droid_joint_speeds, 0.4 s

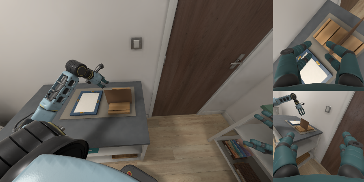R joints 14 96 -39 99 10 65 139, 444 -305 297, 35 94 -7, 91 -32 25, 112, tips 19 -66 131, 19 66 131, -19 66 131, -19 -66 131. L joints -9 51 28 118 54 -84 74, 471 458 220, 57 3 -82, -29 -93 -24, 33, tips 19 25 131, 19 -24 131, -19 -24 131, -19 24 131. Torso joints 760. Base. Head 26 46. Camera 125 35 641, 63 30 -72, 44 -90 0

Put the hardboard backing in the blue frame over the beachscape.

[0.00, 0.00, 0.00, 0.00, 0.00, 0.00, 0.00, 0.00, 0.000, 0.000, 0.000, 0.000, 0.000, 0.000, 0.000, 0.000, 0.000, 0.000, 0.000, 0.000, 0.30, 0.10, -0.34, -0.19, 0.44, 0.05, -0.51, 0.70, 0.000, 0.000, 0.000, 0.000, 0.000, 0.000, 0.000, 0.000, 0.000, 0.000, 0.000, 0.000, 0.000, 0.000, 0.000, 0.000, 0.00, 0.00]
